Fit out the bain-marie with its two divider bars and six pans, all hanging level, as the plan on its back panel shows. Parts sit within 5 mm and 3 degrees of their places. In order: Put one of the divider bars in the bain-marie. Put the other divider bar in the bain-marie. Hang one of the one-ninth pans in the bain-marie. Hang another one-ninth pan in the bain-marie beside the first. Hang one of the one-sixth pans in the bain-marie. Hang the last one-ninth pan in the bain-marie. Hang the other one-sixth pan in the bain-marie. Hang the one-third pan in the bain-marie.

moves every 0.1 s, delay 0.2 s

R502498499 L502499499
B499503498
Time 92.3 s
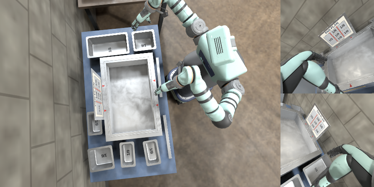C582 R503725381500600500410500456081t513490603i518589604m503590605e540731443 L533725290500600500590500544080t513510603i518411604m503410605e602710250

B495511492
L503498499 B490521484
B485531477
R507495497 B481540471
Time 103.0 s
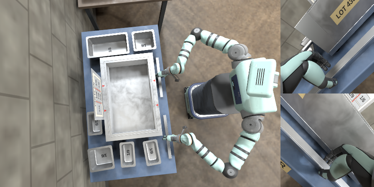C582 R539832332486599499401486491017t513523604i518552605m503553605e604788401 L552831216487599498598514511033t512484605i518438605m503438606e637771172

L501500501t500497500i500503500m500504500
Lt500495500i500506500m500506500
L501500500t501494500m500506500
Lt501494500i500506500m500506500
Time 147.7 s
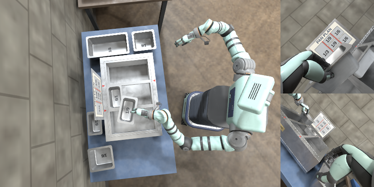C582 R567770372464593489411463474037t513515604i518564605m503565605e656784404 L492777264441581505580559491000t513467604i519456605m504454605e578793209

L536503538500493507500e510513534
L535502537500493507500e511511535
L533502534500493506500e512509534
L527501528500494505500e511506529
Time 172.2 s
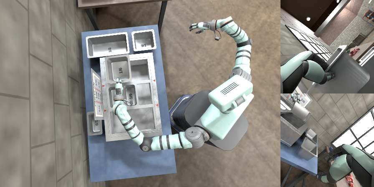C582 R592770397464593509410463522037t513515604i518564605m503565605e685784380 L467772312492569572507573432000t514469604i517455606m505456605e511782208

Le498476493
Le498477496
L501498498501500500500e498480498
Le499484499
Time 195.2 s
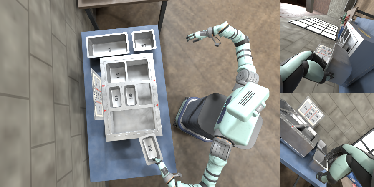C582 R585771380463593500407463501037t513515604i518564605m503565605e679784386 L525776186446580526534549420000t512467604i516457605m506455606e609796137

Lm501509495
hold
hold
hold
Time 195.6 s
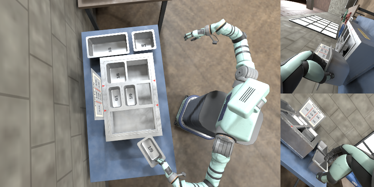C582 R583770381463593499407463498037t513515604i518564605m503565605e677784390 L528777185445580525536549421000t512467604i516457605m503457605e614796139

Lm500510494
hold
hold
L501498501m497512493
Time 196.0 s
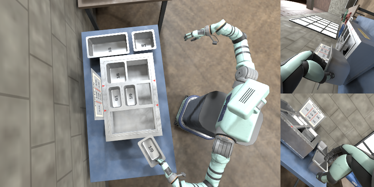C582 R583770381463593499407463498037t513515604i518564605m503565605e677784390 L528777185445580525536549421000t513467604i516457605m506456606e614796139

L499498512501502501500
L496499524502504501500
L494500536503506501500i501508496m499510494
L493500544503508501500
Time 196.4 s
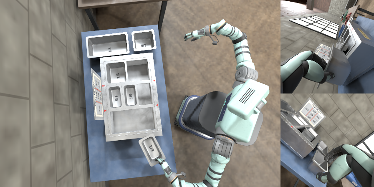C582 R583770381463593499407463498037t513515604i518564605m503565605e677784390 L527777187445580526535550421000t513468604i516457605m505456606e613796139

L492499547503509501500m500508495
L491499549503509502500i499507497m501507496
L491499550504509502500
L491500551504509502500e465503517
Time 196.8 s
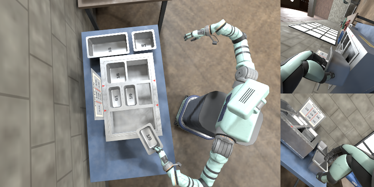C582 R583770381463593499407463498037t513515604i518564605m503565605e677784390 L524778206448578534526553419000t514468604i519456605m502457605e603796142

L491500551504509502500e464504520
L491499551504509502500e464504523
L491499550504509502500e465505527
L492499550504509501500e466506531
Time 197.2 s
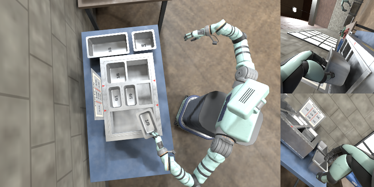C582 R583770381463593499407463498037t513515604i518564605m503565605e677784390 L519778228452575544514557419000t514467604i519456605m502456606e588796148

L492499550504509501500e467508535
L491499550504509502500t501484494m502508495
L491500549504508502500
L491500546504508502500
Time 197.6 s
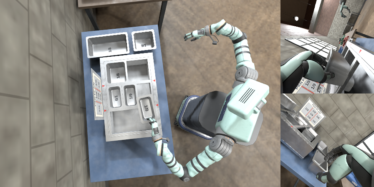C582 R583770381463593499407463498037t513515604i518564605m503565605e677784390 L515779251457572554502561421000t514467604i519456605m502456606e573798161

L493499539503507501500t501485494m501511494
L496498530503505501500
L499498516502503501500t502485494m499512493
Lm497514491
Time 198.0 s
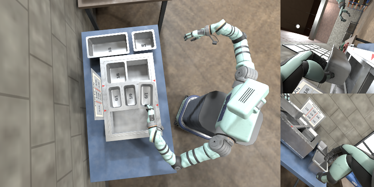C582 R583770381463593499407463498037t513515604i518564605m503565605e677784390 L511780271463569562492564424000t513467604i519456605m505455606e563800177

hold
Lt503485494m498513492
L500498499t504484494m501511494
hold
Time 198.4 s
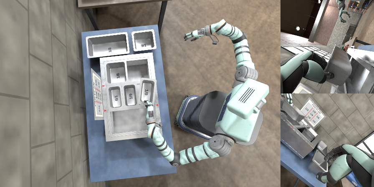C582 R583770381463593499407463498037t513515604i518564605m503565605e677784390 L511780276464568564489565425000t512467604i518456605m504455606e561801181

L501503498501499500500
L502513496502498499500m497512492
L503520494502497498500
L503520492
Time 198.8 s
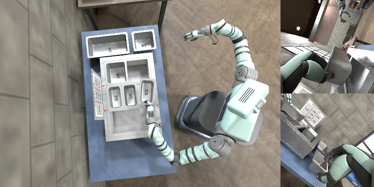C582 R583770382463593499407463498037t513515604i518564605m503565605e677784390 L510781275464568564490565425000t513467604i519457605m508456606e561801181

L502515492500499499500
L502509494497500499500t504484494i499506498m499511494
L501506498493501499500
L500504503489502500500
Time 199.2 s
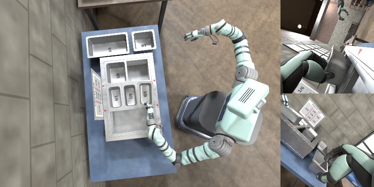C582 R583770381463593499407463498037t513515604i518564605m503565605e677784390 L511789273463568564494566425000t513467604i519456605m505456605e566807179

L501503506486502499500i499508497
L502502506484502499500
L503500505485501499500
L504499504488500499500e488485508
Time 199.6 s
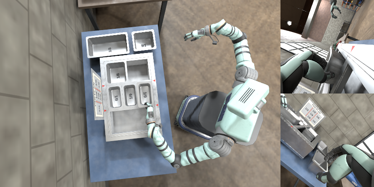C582 R583770381463593499407463498037t513515604i518564605m503565605e677784390 L511793273466578553493554416000t514467604i519456605m506456605e562801178

L503498502493500499500
L502498500497500499500
hold
hold
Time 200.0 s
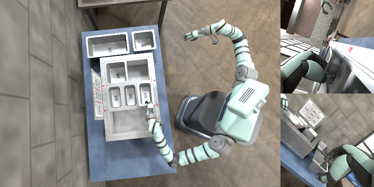C582 R583770381463593499407463498037t513515604i518564605m503565605e677784390 L512794275467587538493537408000t514467604i519456605m506457605e557793180

L501497499t502488496i499506498m498509495
L501496499t500496499i499502500m499503499
L501496498t500501500i500499500m500499500
L501496498m502499500
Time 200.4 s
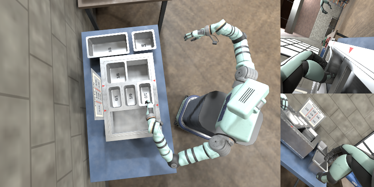C582 R583770381463593499407463498037t513515604i518564605m503565605e677784390 L512794275468587537493536407000t514468604i519456605m505457605e557793180

L502496498t500501499i500499499m501498499
L502497497t500501499i500498499m501498499
L501497497t500505500i500493500m501493500
Lt499512500i500487500m500487500
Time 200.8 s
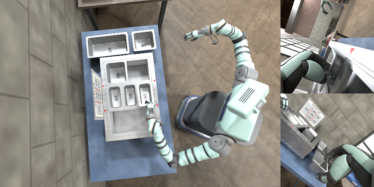C582 R583770381463593499407463498037t513515604i518564605m503565605e677784390 L512793275468587537493537407003t514470605i519454605m506455606e557792180

L501496498t499514500i499489500m499487500
L501496498t498512499m498493500
L501497498t499503500i499498500m498498500
L501495498t500497500
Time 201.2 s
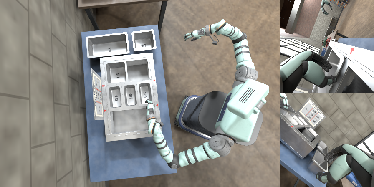C582 R583770381463593499407463498037t513515604i518564605m503565605e677784390 L512792274468587537493537407025t513480604i519443605m506443605e557792179

L501484498m499500500
L501473498
L501468498
L501469498
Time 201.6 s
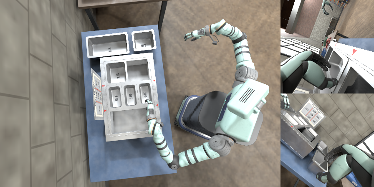C582 R583770381463593499407463498037t513515604i518564605m503565605e677784390 L512789273468587537493537407029t513482604i518441605m504441605e556790179

L501481498
L501493499
hold
hold
